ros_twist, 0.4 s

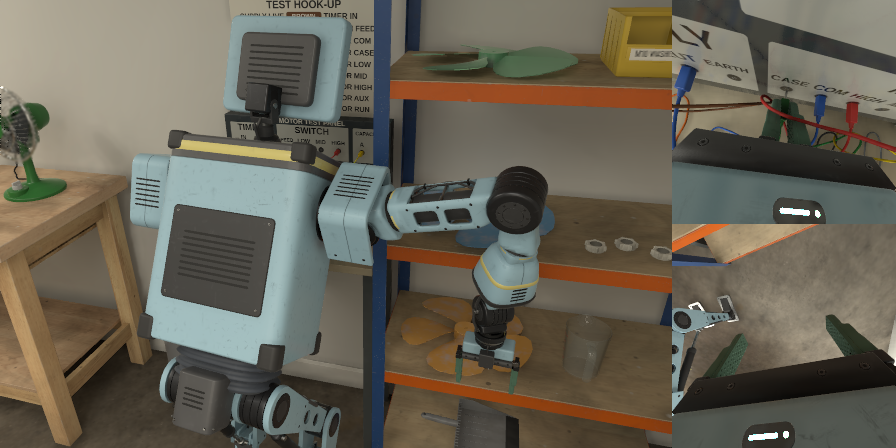R 104 -545 713, 0 -1 -100, 0 -100 1, 110. L 595 201 936, 65 5 -75, 9 -100 0, 11. Base. Camera -915 -597 1611, 83 34 -44, 37 -93 -3

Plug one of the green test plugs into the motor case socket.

right_twist: {linear: {x: 0.000, y: 0.000, z: 0.000}, angular: {x: 0.00, y: 0.00, z: 0.00}}
right_gripper: {position: 0.110}
left_twist: {linear: {x: 0.022, y: 0.000, z: 0.000}, angular: {x: 0.00, y: 0.00, z: 0.00}}
left_gripper: {position: 0.000}
cmd_vel: {linear: {x: 0.000, y: 0.000}, angular: {z: 0.000}}
